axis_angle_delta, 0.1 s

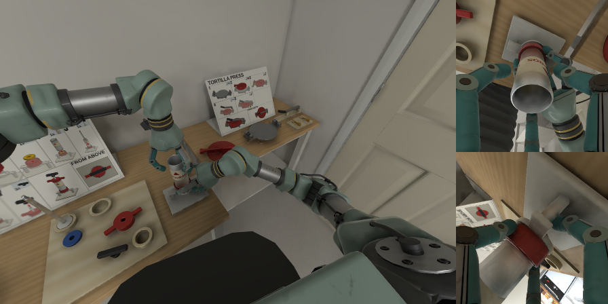R 503 -11 53, 33 71 -62, -91 8 -40, 61, tips 0 -31 144, 31 18 147, -39 28 148. L 504 6 177, 0 0 -100, 91 -40 0, 63, tips 0 40 146, 34 -20 147, -34 -20 147. Base. Camera 105 -29 576, 67 -25 -69, -35 -94 0

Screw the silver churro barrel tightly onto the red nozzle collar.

right position: -0.3 0.0 0.0; rotation: 0.17 0.34 0.92 0.4; gripper: 4.6; thumb: 0.0 1.8 -0.7; index: -0.1 0.1 0.0; middle: 1.4 -1.3 -0.2
left position: -0.1 0.0 0.0; rotation: 0.01 0.00 1.00 36.5; gripper: 6.3; thumb: 0.0 0.0 0.0; index: 0.1 0.0 0.0; middle: 0.0 0.0 0.0
base: 0.0 0.0 0.0
